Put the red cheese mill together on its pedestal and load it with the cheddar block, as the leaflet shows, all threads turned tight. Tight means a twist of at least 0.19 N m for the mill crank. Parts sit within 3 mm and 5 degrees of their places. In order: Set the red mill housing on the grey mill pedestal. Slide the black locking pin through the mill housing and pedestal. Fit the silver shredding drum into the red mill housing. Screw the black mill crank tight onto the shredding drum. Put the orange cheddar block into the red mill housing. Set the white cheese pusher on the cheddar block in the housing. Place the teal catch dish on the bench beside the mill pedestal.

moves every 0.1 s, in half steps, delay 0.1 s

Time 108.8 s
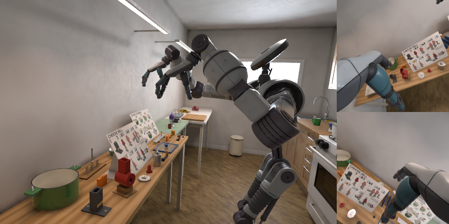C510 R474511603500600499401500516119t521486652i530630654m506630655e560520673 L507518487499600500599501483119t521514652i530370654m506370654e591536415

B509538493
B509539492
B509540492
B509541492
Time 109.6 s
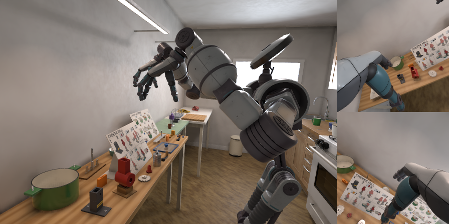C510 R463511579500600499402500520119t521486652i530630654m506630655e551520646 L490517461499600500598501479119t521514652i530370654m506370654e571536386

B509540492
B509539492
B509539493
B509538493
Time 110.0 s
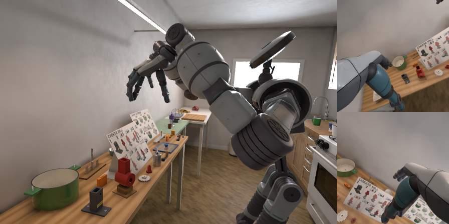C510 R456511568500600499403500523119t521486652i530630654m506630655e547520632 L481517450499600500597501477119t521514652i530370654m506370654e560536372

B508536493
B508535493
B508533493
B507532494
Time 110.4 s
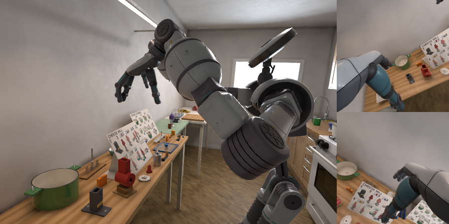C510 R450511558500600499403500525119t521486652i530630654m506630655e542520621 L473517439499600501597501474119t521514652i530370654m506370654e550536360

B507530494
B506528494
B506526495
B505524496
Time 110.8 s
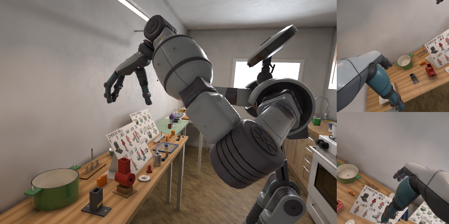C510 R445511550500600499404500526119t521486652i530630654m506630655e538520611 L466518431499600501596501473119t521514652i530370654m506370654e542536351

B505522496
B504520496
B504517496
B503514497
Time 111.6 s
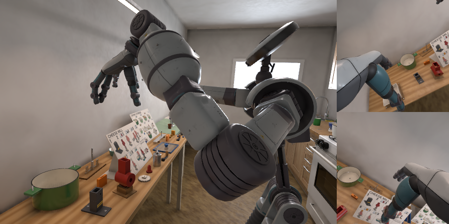C510 R440511542500600499404500528119t521486652i530630654m506630655e534520601 L459517422499600501596501471119t521514652i530370654m506370654e533536341

hold
hold
hold
hold
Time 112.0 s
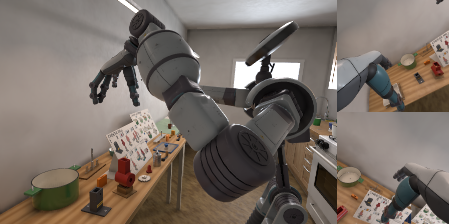C510 R440511541500600499404500528119t521486652i530630654m506630655e534520601 L458517422499600501596501471119t521514652i530370654m506370654e533536340

hold
hold
L498518523499514502500t500498501i500502501m500502500
L496538551498532507500t500495501i500506501m500506500
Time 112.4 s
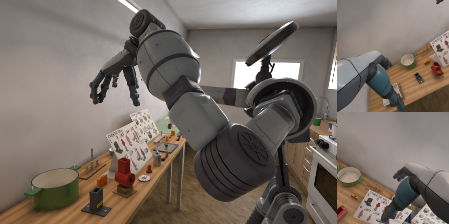C510 R440510541500600499404500528119t521486652i530630654m506630655e534520601 L458518423499600500595501468119t522513652i530371654m506370654e533537341

L495558574496546509500t500492501i500508501m500509500
L494568587497554511500t500490501i500509500m500510500
L494576593495558512500t500490500i500509500m500511500
L493576592495560512500t500489500i500510500m500511500
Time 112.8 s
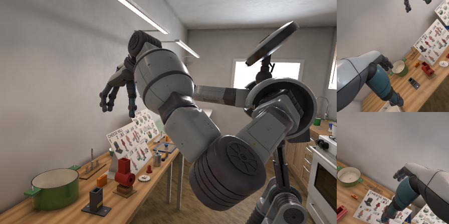C510 R440511541500600499404500528119t521486652i530630654m506630655e534520601 L457532441490600498576506435098t522501653i530383655m506383654e530545345

L493576592497560511500t500489500i500510500m500511500
L493576592497560511500t500494500i500504500m500505500
L493578592497560511500t500491500i500504500m500503500
L493578592497558511500t499500500i500501500
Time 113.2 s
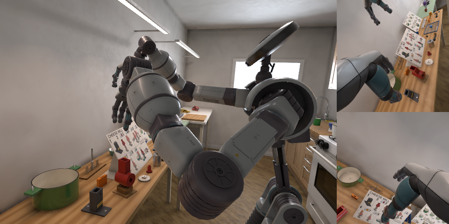C510 R440510541500600500404500528119t521486652i530630654m506630655e534520601 L455548461482598501539509408079t522491653i530392655m506392654e524557355

L492580588497558511500t500499500i500504500m500504500
L494580585497560511500t500495500m500502500
L493584583495560512500t501481499i500511500m500505500
L492586579496558514500t500499500i500501500m500502500
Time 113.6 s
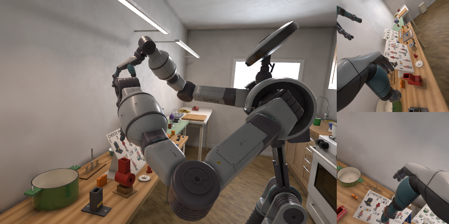C510 R440511541500600500404500528119t521486652i530630654m506630655e534520601 L454566479475597508495507400066t522483653i530397655m506395654e517568368

L490592572498558513500i500499500m500501500
L489594564497558511500
L490586545496550509500
L491568526496538507500
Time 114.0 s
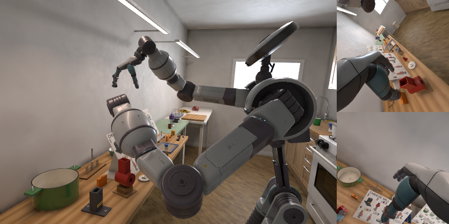C510 R440511541500600499404500528119t521486652i530630654m506630655e534520601 L451585493472595517455502411070t521487653i530397655m506396654e513576381

L495542510497522505500
L499518502499510502500
hold
hold
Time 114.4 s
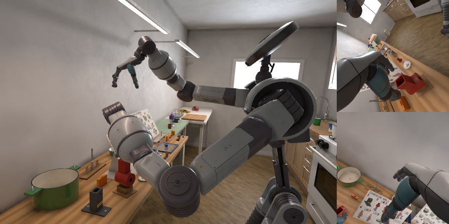C510 R440510541500600499404500528119t521486652i530630654m506630655e534520601 L450590495472594519446500416070t521487653i530397655m506396654e513578384

hold
hold
L508510498500498500500t500497500i500503500m500503500
L517522495t500495500i500505500m500505500
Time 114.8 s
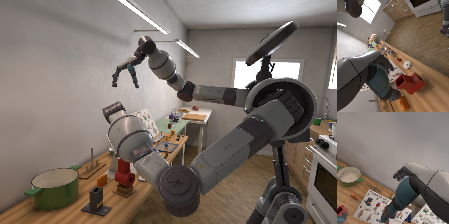C510 R440511541500600499404500528119t521486652i530630654m506630655e534520601 L451591495472594518446500416069t521487653i530397655m506397654e513578383

L516534497500498500500m500505500
L508538500t500496500i500505500m500505500
L499538504t500496500i500505500m500505500
L493534506t500496500i500505500m500505500
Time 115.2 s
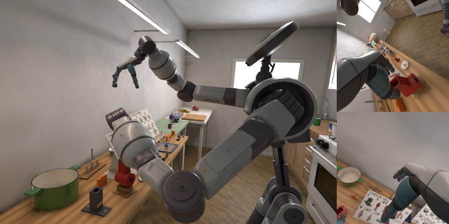C510 R440510541500600499404500528119t521486652i530630654m506630655e534520601 L453599495471594518447500415057t522481653i530404655m506404655e516581382

L491530505t500496500i500506500m500505500
L493526504t500496500i500506500m500505500
L495520504t500496500i500506500m500505500
L495516504t500496500i500506500m500505500
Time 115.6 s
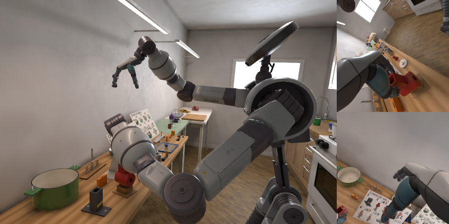C510 R440511541500600499404500528119t521486652i530630654m506630655e534520601 L451604496472594518447500415047t522477653i530410655m506409654e517583383

Lt500495500i500506500m500505500
L500504500t500495500i500506500m500505500
L500500500t500495500i500506500m500505500
Lt499495500i500506500m500505500
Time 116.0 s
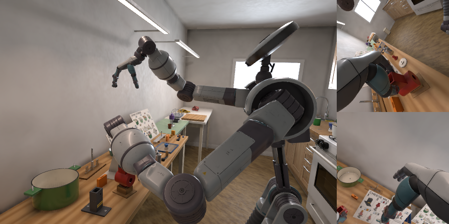C510 R440511541500600499404500528119t521486652i530630654m506630655e534520601 L451606496471594518447500415034t522472654i530418655m506417655e517584384

Lt499500500i500501500m500505500
Lt500493498i500505498m500501499
Lt502481496i500512496m500504498
Lt503471492i500518494m500507497
L500494500t503469491i500520494m500509497
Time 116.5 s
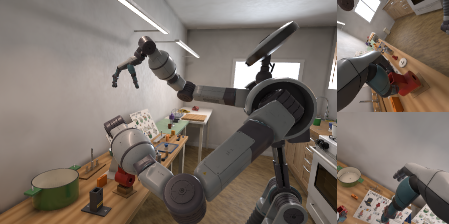C510 R440511541500600499404500528119t521486652i530630654m506630655e534520601 L451606496471594518447500415031t522470653i530420655m506418654e517584384

L500486500i499521493
L500472500m500510496
L500458500
L500444500
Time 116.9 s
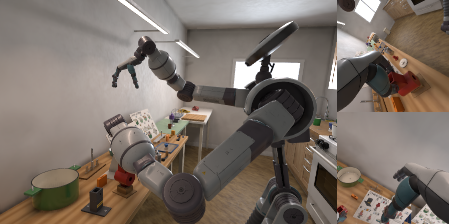C510 R440511541500600499404500528119t521486652i530630654m506630655e534520601 L451603496471594518447500415030t522470653i529420655m506419654e516583384

L500438500
L500442500
L501454502
L502474501
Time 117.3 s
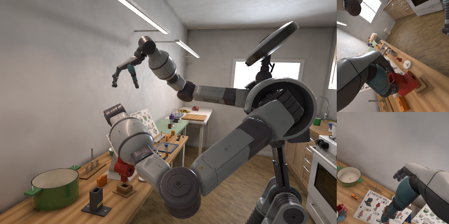C510 R440510541500600499404500528119t521486652i530630654m506630655e534519601 L451591496471594518447500415030t522470653i529420655m506419654e513579384

L500488500
hold
hold
L499482498500484500500
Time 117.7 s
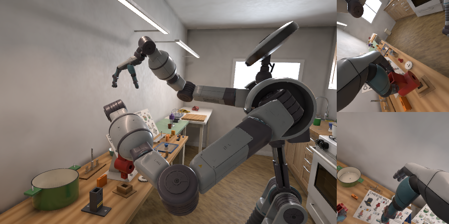C510 R440511541500600499404500528119t521486652i530630654m506630655e534520601 L451588496471594518447500415030t522470653i529420655m506419654e512578385

L498464494500468500500e502484479
L491448484500454500500
L483446472500446500500
L476452459500442500500
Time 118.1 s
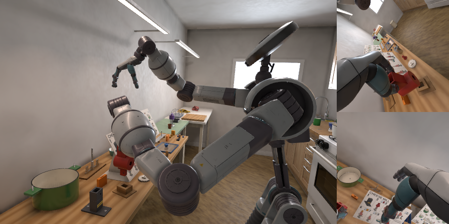C510 R440510541500600499404500528119t521486652i530630654m506630655e534520601 L449580493468594510471500404030t522470653i529420655m506419654e513574379

L470462453499440498500
L466470447499440498500
L466474447500442500500
L466478447500442500500
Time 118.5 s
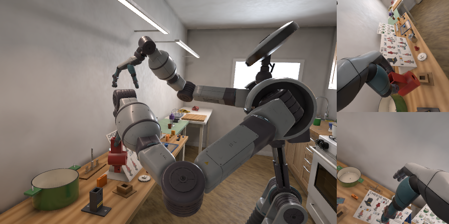C510 R440511541500600499404500528119t521486652i530630654m506630655e534520601 L442573482468595495515500401030t522470653i529420655m506419654e514570373

L465480446500440500500
L463482444500440500500
L463486444499442498500
L463492446498442499500
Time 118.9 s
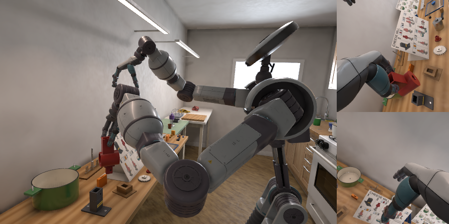C510 R440510541500600499404500528119t521486652i530630654m506630655e534520601 L435570472473595485551501414030t522470653i529420655m506419654e515568371

L463498446498440499500
L464510448498440501500
L467522451498442501500
L478534467498450499500
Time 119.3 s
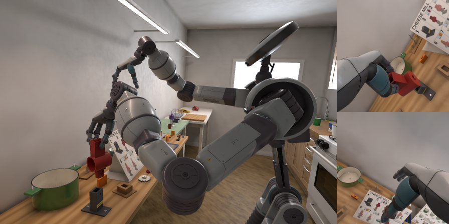C510 R440511541500600499404500528119t521486652i530630654m506630655e534520601 L427570458485596474586500449030t522470653i529420655m506419654e514567373

L489536484498462499500
L497524497498478501500
L501510502498490501500
L501502502t501470491m501509497
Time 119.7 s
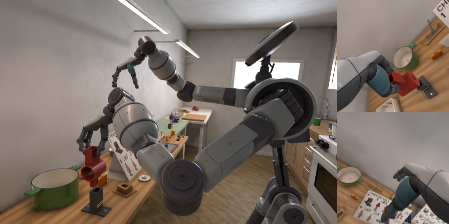C510 R440511541500600499404500528119t521486652i530630654m506630655e534520601 L424576455492596472595499470030t522470653i529420655m506419654e513570375

hold
hold
hold
L507506510
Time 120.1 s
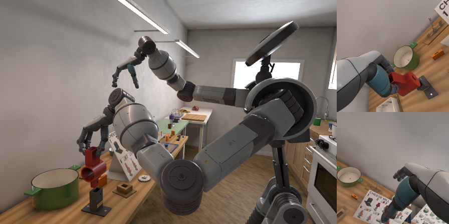C510 R440511541500600499404500528119t521486652i530630654m506630655e534520601 L424577455492595471596499471030t521470653i529420655m506419654e513570376

L511516518
L511522516
L504522507
L502524501
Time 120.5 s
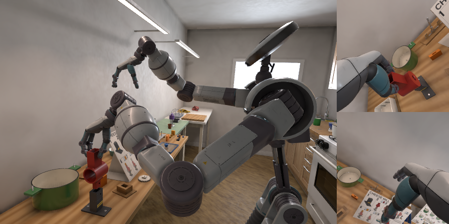C510 R440511541500600499404500528119t521486652i530630654m506630655e534520601 L426581457492595471596499471030t521470653i529420655m506419654e514572377

L500528500
L500536500
L502546501500502500500
L502534499
